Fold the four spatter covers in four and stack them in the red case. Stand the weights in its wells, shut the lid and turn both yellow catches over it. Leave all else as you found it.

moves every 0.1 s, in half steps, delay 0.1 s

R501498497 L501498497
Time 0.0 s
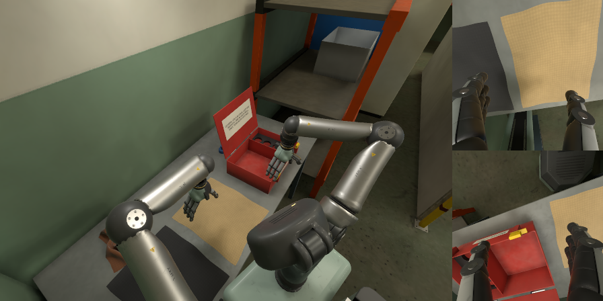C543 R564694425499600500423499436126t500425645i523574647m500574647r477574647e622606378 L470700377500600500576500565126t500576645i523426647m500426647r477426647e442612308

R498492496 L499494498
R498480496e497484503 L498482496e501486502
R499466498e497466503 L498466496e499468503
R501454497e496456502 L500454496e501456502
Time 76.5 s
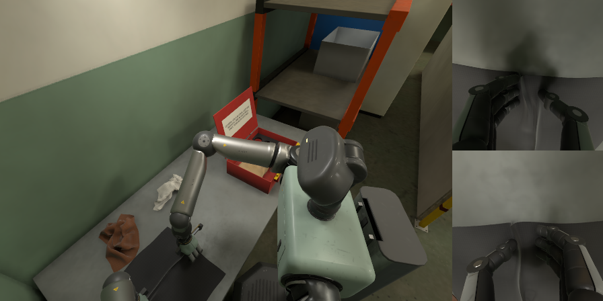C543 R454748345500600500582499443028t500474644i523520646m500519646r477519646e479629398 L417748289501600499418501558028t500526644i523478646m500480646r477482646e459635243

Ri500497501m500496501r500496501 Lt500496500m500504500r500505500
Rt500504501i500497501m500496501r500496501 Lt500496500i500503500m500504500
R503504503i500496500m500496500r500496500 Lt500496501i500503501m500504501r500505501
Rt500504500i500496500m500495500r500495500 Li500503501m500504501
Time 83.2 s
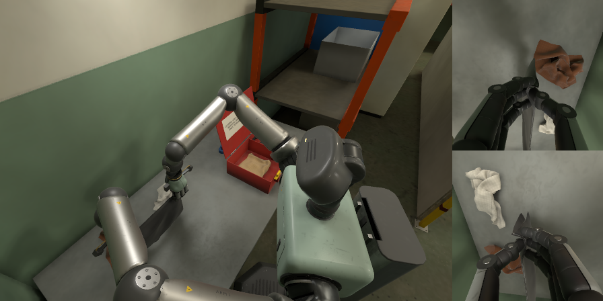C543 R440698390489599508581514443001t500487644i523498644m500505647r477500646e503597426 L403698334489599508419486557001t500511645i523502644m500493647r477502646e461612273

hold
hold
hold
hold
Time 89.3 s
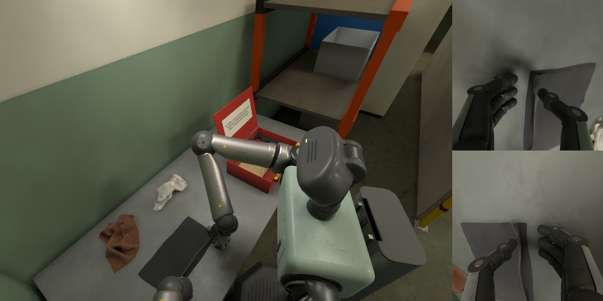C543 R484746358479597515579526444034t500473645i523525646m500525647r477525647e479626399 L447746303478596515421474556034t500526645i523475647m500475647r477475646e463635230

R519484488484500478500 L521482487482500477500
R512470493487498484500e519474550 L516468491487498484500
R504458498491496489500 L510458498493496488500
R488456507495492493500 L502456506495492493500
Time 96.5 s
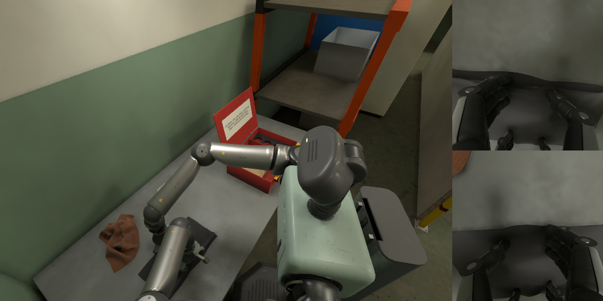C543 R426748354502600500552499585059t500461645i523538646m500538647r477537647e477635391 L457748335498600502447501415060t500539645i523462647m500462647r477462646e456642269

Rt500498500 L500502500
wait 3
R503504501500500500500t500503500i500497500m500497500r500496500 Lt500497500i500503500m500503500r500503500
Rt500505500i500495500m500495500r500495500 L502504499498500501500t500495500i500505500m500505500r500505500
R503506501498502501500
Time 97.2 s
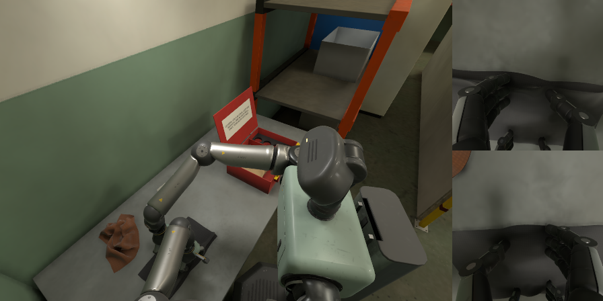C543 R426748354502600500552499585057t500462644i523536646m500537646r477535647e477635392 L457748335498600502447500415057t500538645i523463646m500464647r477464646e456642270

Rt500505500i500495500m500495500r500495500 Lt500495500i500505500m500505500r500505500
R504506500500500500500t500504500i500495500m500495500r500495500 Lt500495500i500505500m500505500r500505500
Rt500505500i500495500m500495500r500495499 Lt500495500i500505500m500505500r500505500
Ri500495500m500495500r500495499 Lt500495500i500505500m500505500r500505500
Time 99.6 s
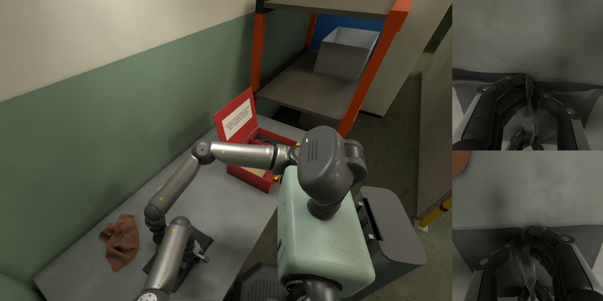C543 R427747354501600499553500585016t500479645i523509647m500512647r477508648e477635393 L457748336498600501447500415008t500516645i523487646m500490647r477494647e456642270

Ri500495500m500494500r500492499 Lt500501500i500504501m500505500r500506500
Rt500501500i500495500m500494500 Li500504501m500505500
Rt500501500i500494500m500494500 Li500504500m500505500
Rm500493500 Li500505500m500506500
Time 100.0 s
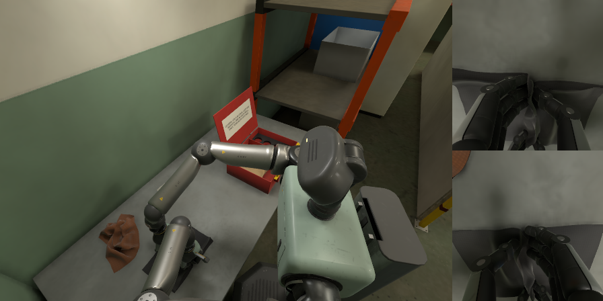C543 R427747354501600499552500585013t500477645i523504647m500508647r477503648e477635392 L457748336498600501447500415006t500517645i523491647m500494647r477498647e456642270

Rt500501500m500494500 Li500505500m500506500
Rt500505499i500498499m500497499r500496499 Li500505500
Rt500512496i500495497m500495497r500493497 Li500505500m500502499
Rt500518494i500493496m500493496r500491496 Lt500499500i500503500m500502499
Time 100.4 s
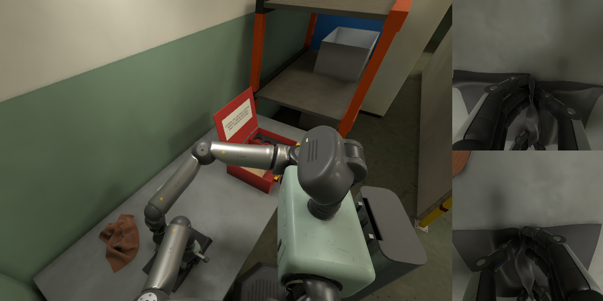C543 R427748354501600499552500585007t500478645i523499646m500503647r477500647e477635393 L457748336498600501447500415004t500519645i523495647m500498647r477499647e456642270

Rt500518493i500493496m500492496r500491495 Lt500492498i500503498m500505498r500504498
Lt500486495i500506497m500509496r500507496
R503504501 Lt500482492i500508495m500511495r500510495
Ri500495498 Li500508496
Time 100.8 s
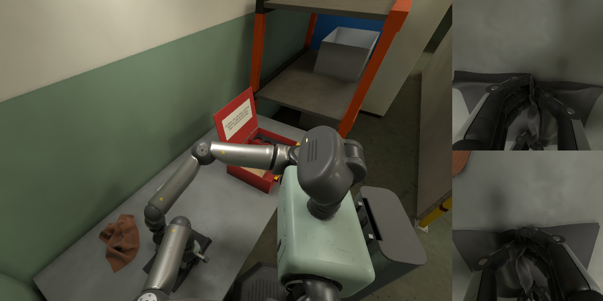C543 R427748354501600499552500585003t500482644i523497644m500502646r477498645e477635393 L457748336498600501447500415002t500517645i523498646m500498647r477502645e456642270

hold
Lr500505497
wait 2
R503502501 L503502497500498500500
hold
L503500497497498499500
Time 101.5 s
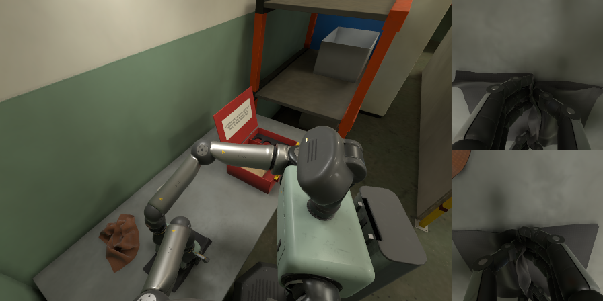C543 R426748354501600499552500585003t500482644i523496645m500502646r477498645e477635393 L457748336498600501448500415002t500516644i523499645m500497647r477504645e456642270

R503500501500498500500
L502500499
hold
R503502501
hold
R503494501 L502494499
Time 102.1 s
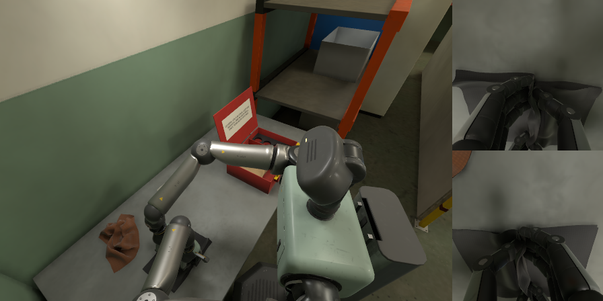C543 R426748354501600499552500586003t500482644i523496645m500502646r477497645e477635393 L457748335498600500448499414002t500516644i523499645m500497647r477504644e456642270

R501484502 L502482499
R501468502 L502466499
R501454502 L504456500503500501500t500485494
R501446502 L506446499
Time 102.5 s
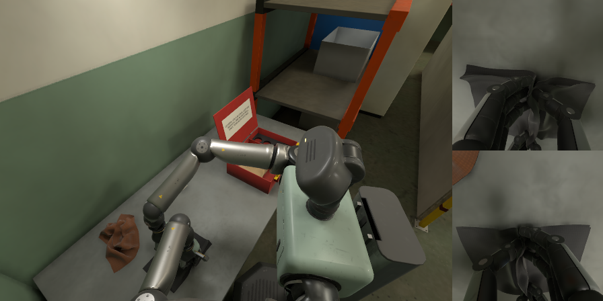C543 R426742355501600499552500586003t500482644i523496644m500503646r477497645e478631394 L457742336498600501448500414002t500516644i523500645m500497648r477504644e456639269

R502444499501500497500 L506442498e501458493
R501440502501502497500 L504440498e504438498
R501438502 L504440498e506440498
R502438506500504500500 L503440497500504500500
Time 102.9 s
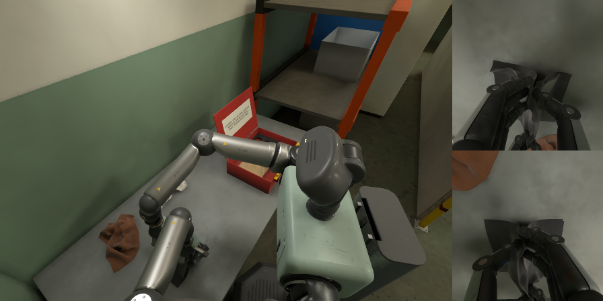C543 R426729354502600499552499585003t500482644i523496644m500503646r477497645e479623395 L457729335498600502448501414002t500515644i523500645m500496648r477504644e457627267

R503440507500510500500 L499440494500510500500e508454488
R505438507500514500500 L499440492500514500500e513440495
R506438508500516500500 L499440492499514503500e514440492
R507440510499516498500 L500440489499514503500e513452484
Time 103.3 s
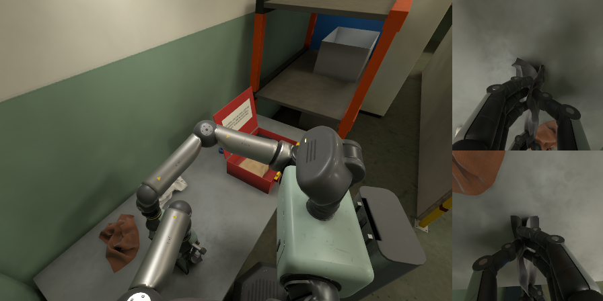C543 R427716356502600499559500580003t500483644i523495644m500503646r477497645e482615399 L456716334497600502441500420001t500515644i523500645m500496648r477504644e459615265

R510442509499518498500 L497442488500516500500
R514444507500522500500 L496448486499522498500
R519448509500528500500 L496450484500528500500
R524450510500532500500e516472517 L496450484500530500500
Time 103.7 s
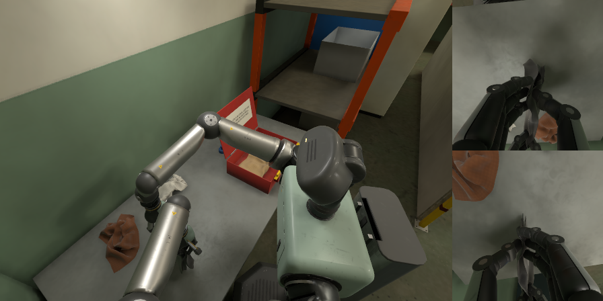C543 R430704357502600498572500570003t500483644i523495644m500503646r477497645e485609403 L455704331497600503428500430001t500515644i523500645m500496648r477504644e462607260

R527452508502534499500e519466514 L495452483498532501500
R529452507502534499500e519466514 L497454482498532501500
R529454507500534500500e520468516 L497454482500532500500
R528456505500532500500e523466512 L493456483500532500500
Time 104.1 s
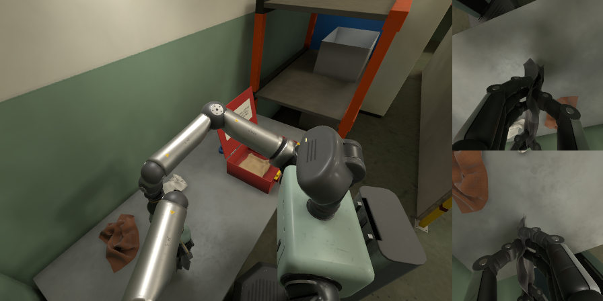C543 R436694359502600497587500550003t500483643i523495644m500503646r477497645e490602407 L454694328498600504413500450001t500515644i523500645m500496648r477504644e465601255

R527456506500532500500e520470511 L493458483500530500500e521466487
R528460503500534500500e520474511 L494462485498532501500e525456493
R531466502500534500500e518474507 L492466486498532501500e523462497
R531472502500532500500e518478507 L491472489500532500500e516476496
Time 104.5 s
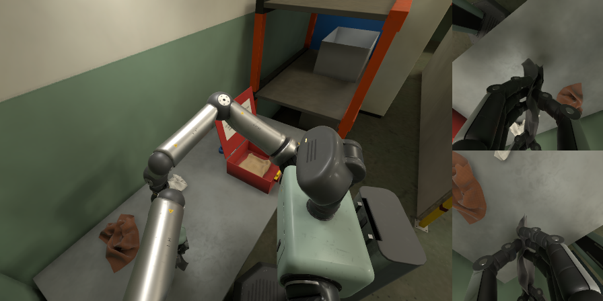C543 R441687359501600497595500530003t500483643i523495644m500503646r477497645e494596410 L452687325498600504405500470001t500515644i523500645m500496648r477504644e469594253

R530476498500532500500 L490474491500530500500
R529478496500532500500e512488508 L490478491500530500500
R529478496500532500500e517478504 L490478491500532500500
R530476498500532500500e517480504 L490478491500532500500
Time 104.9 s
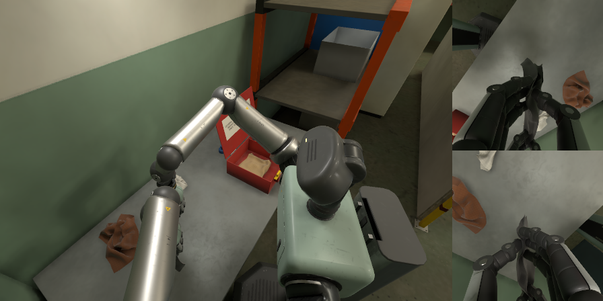C543 R447681359500600497600500504003t500483643i523495644m500503646r477497645e499590413 L449681323500600504400500496001t500515644i523500645m500496648r477504644e473589251

R530478498500530500500e511490506 L492478492498528501500
R525484498500524500500 L493482494498524501500
R517488499500518500500 L496488495500518500500
R512492502500512500500 L496492495500510500500
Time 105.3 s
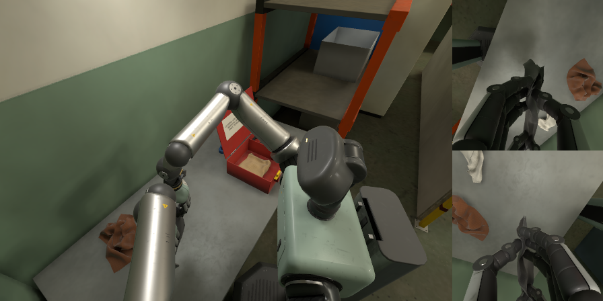C543 R452677358499600497599500485002t500483643i523495644m500503646r477497645e502589415 L447677322501600504401500515001t500515644i523500645m500496648r477504645e475587251

hold
hold
hold
hold
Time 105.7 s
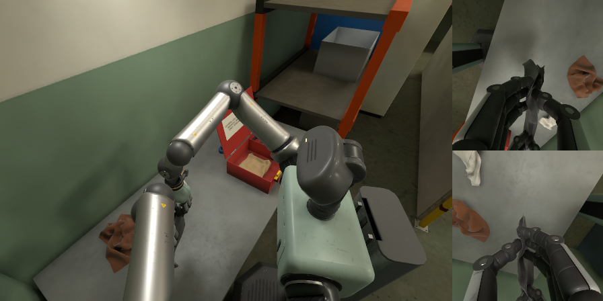C543 R453677358499600497599500483002t500483643i523495644m500503646r477497645e502588415 L447677322501600504402500517001t500515644i523500645m500496648r477504645e475586251

hold
hold
hold
hold
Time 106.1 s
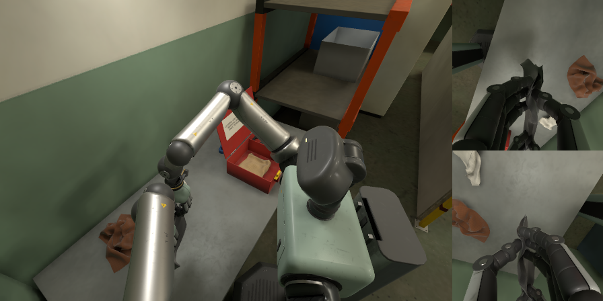C543 R453677358499600497599500483002t500483643i523495644m500503646r477497645e502588415 L447677322501600504402500517001t500515644i523500645m500496648r477504645e475586251

hold
B499496498
B497489494
B494481489
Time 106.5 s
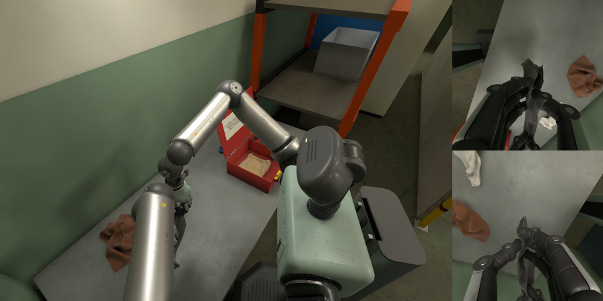C543 R453677359499600497598500482002t500483643i523495644m500503646r477497645e503588418 L447677324501600504402500518001t500515644i523500645m500496648r477504645e475586254

B490473484
R507498512500500500500 B487465479
B485457475
B483451472
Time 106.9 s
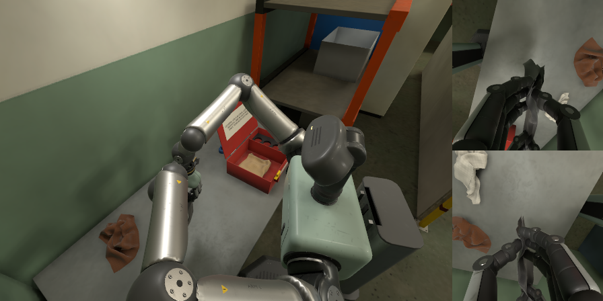C543 R464677380499600497597500476002t500483643i523495644m500503646r477497645e517588435 L456677345501600504403500524001t500515644i523500645m500496648r477504645e479586273

B481445468
B480442466
B478438464
B477436463
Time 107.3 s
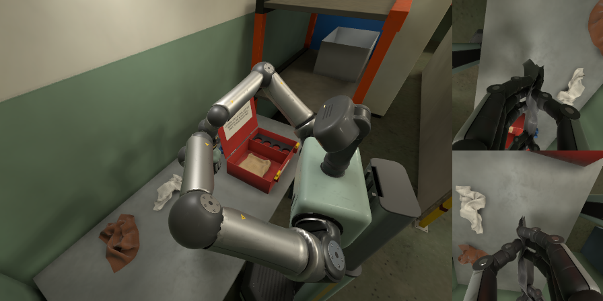C543 R484677414499600497594500466002t500483643i523495644m500503646r477497645e543588463 L472677380501600504406500534001t500515644i523500645m500496648r477504645e489586306

B476434461
L506498498 B476435462
B476436462
B478439464
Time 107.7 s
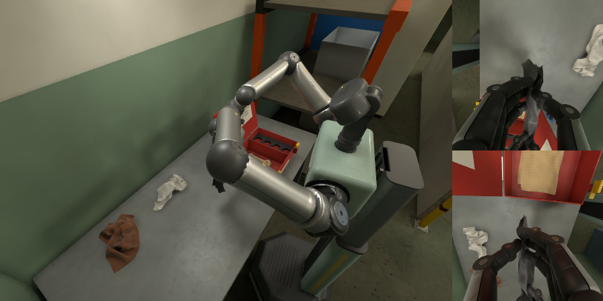C543 R512677450498600497590500456002t500483643i523495644m500503646r477497645e575588491 L497677417502600503410500544001t500514644i523500645m500496648r477504645e503586341

B479442465
B482448469
B483452472
B486459476
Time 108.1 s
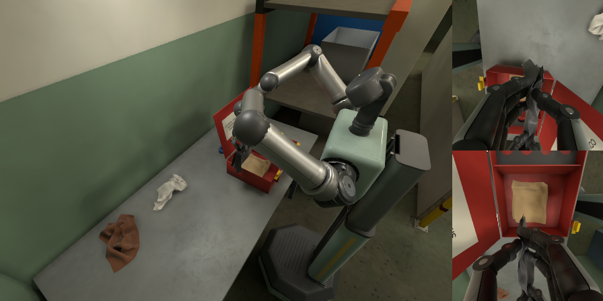C543 R538677477498600497585500447002t500483643i523495644m500503646r477497645e605588511 L519677446502600503415500553001t500514644i523500645m500496648r477504645e519586370

B489467481
B491474485
B494482490
B497492494
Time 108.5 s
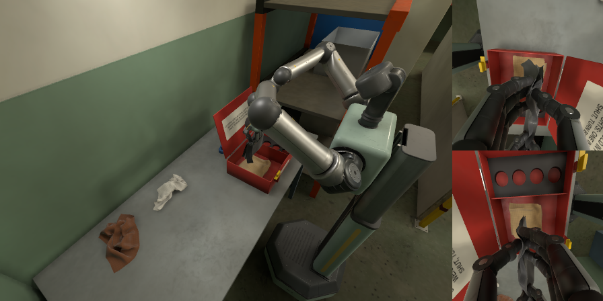C543 R552677489498600497582500443002t500483643i523495644m500503646r477497645e620588520 L532677459502600503418500557001t500514644i523500645m500496648r477504645e527586383

hold
hold
hold
hold
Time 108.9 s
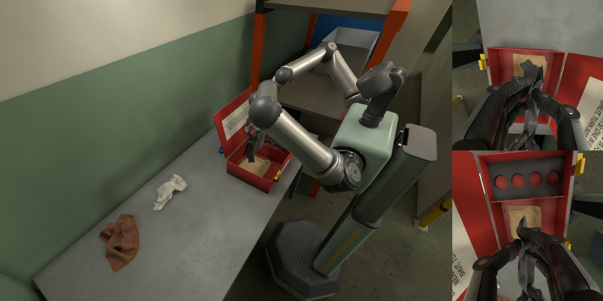C543 R552677489498600497582500443002t500483643i523495644m500503646r477497645e621588520 L531677459502600503418500557001t500514644i523500645m500496648r477504645e528586383

hold
R504498500 L504498500500500500500
hold
Lm500513494
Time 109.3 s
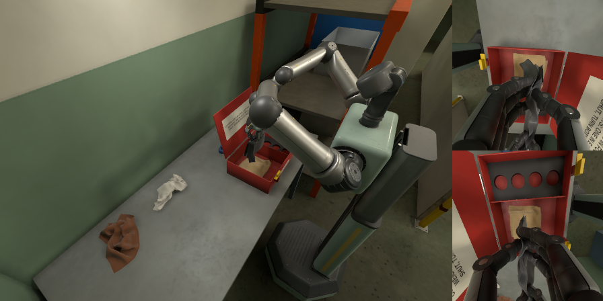C543 R552677489498600497582500443002t500483643i523495644m500503646r477497645e621588520 L532677459502600503418500558000t500514644i523500645m500496648r477504645e528586383

Rm500491496
hold
hold
hold
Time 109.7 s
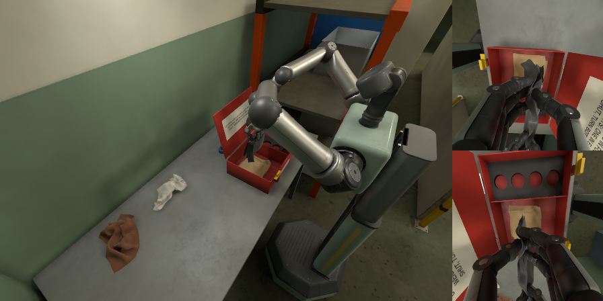C543 R552677489498600497582500443002t500483643i523495644m500503646r477497645e621588520 L532677459503600503418500558000t500514644i523500645m500496648r477504645e528586383

R498504505 L496504502501498502500
R491510508501500502500 L490510507
R482518514502500504500 L482518514502500504500
R477524518502500504500 L476524519
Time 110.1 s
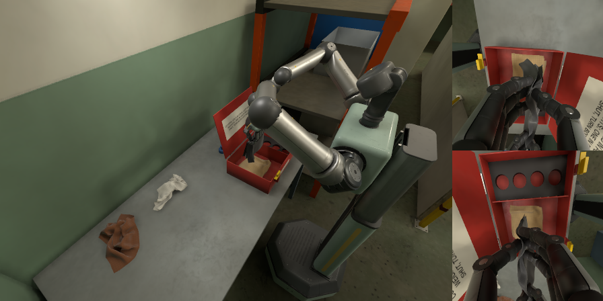C543 R550678490497600498582501443002t500483643i523495644m500503646r477497645e620589520 L530678460502600504418499557000t500514644i523500645m500496648r477504645e527587384

R474526522502500504500 L474526522502500504500
R473528523502500506500 L473528523502498506500
R472528521504500505500 L473528523505498507500
R472528521504500505500 L473528523504500505500
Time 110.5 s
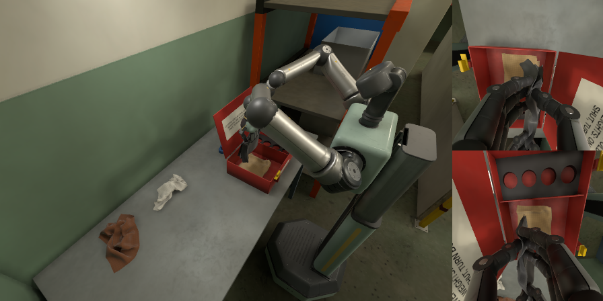C543 R544685496494600500582504442002t500483643i523495644m500503646r477497645e616593521 L523685466498600506418495557000t500514644i523500645m500496648r477504645e526591390

R472528521502500506500 L472528521504500505500
R474530520502500506500 L472530521502500506500
R478534516502500506500 L479534518502500506500
R487538510502500506500 L486538513504500505500
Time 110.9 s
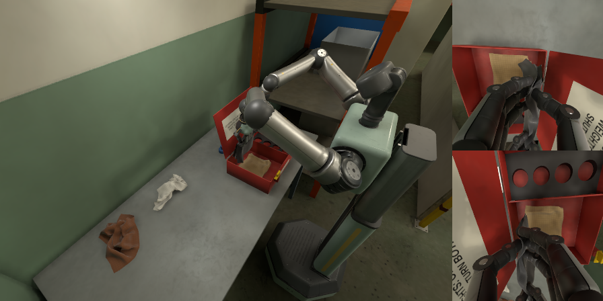C543 R537692500491600502581508443002t500483643i523495644m500503646r477496645e612598521 L517692471495600507419492558000t500514644i523500645m500496648r477504644e525596394

R492540506 L492542506
R495544504503500503500e485522500 L494544502503500503500e493522514
R496546502504500505500e485520500 L496544502504500505500
R498546501502500506500 L499546503504500505500
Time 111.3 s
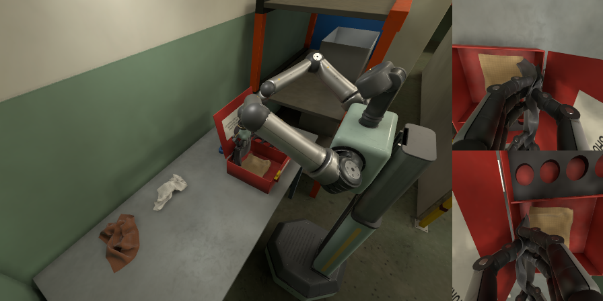C543 R536702502489599504581512443002t500483643i523495644m500503646r477496645e610603522 L515702472492599509419488558000t500514644i523500645m500496648r477504644e523600396

R502542499502500506500 L502544499504500505500
R509542496504500505500 L508542494504500505500
R519538488505500507500 L517536488505498507500
R526534480506500508500 L526534480506498508500
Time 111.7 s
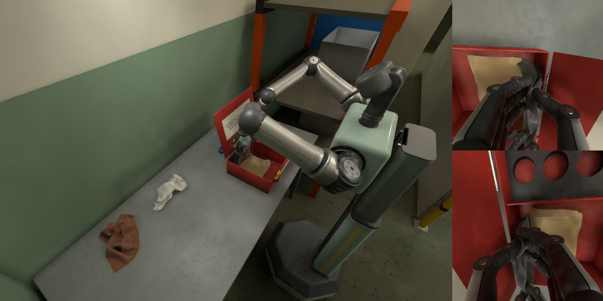C543 R536711501486599506581515443002t500483643i523495644m500503647r477496645e609606523 L516711472490599512419485557000t500514644i523500645m500496648r477504644e521604397

R530530479504500509500 L529532477506500508500
R532532478504500509500 L532532478506500508500
R533534480506500508500 L532534478506500508500
R531532480506500508500 L530534479506500508500
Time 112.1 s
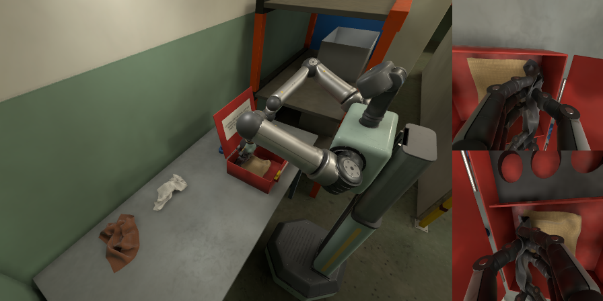C543 R543720496479597510579524444002t500483643i523495644m500503647r477496645e610611526 L522719467482597516421476556000t500514644i523500645m500496648r477504644e519608396

R530532479506500508500 L529534477506500508500
R532532478506500508500e490514496 L531532476506500508500
R532532478506500508500 L532532478505500507500e501514513
R532530478505500507500 L532532478505500507500
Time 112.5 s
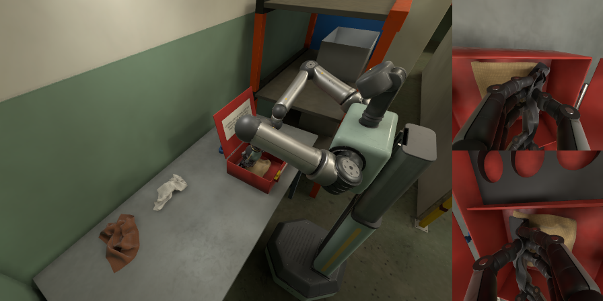C543 R549727492473595515578531445002t500483643i523495644m500503646r477496645e608614526 L529727463477595520422469555000t500514644i523500645m500496648r477504644e518612397

R532532478505500507500 L532532478503500507500
R532532478504500505500 L532532478502500506500
R532530478504502505500 L532530478504500505500
R532530478504502505500 L531530476504500505500
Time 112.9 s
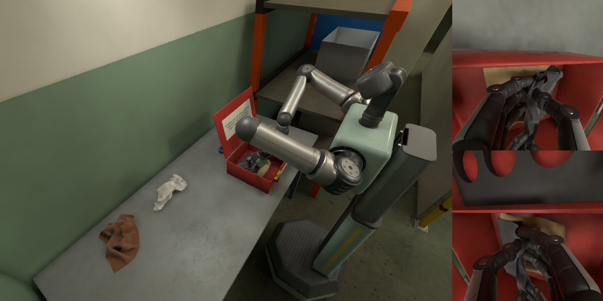C543 R556734487469593518576536446002t500483643i523495644m500503647r477496645e604619524 L535734458472593523424464554000t500514644i523500645m500496648r477504644e518616401

R530530479t500513495 L529530477502500504500e495540513
R527526482 L527526482e492546506
R522520486 L522520486e496534506
R517514488 L517516488e497522503
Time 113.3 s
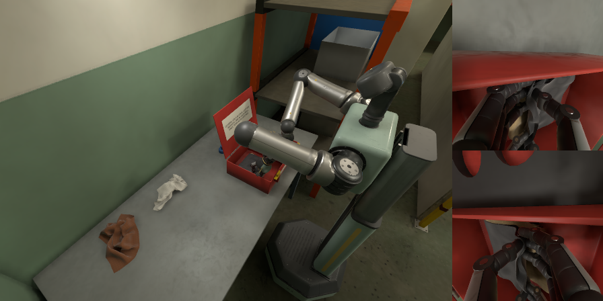C543 R561740483468593519576537446002t500484643i523495644m500503647r477496645e601624522 L541740454471593523424463554000t500514644i523500645m500496648r477504644e518624403

R510506493
L505502496
L501498497
hold
hold
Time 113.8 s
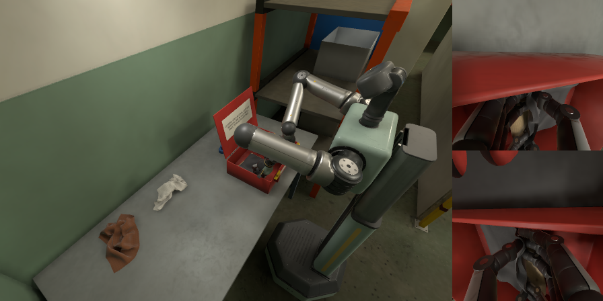C543 R562741483468593519576537446002t500484643i523495644m500503647r477496645e600625522 L542741453471593523424463554000t500514644i523500645m500496648r477504644e517625404

hold
L499498498
hold
R501498497
hold
R502498499
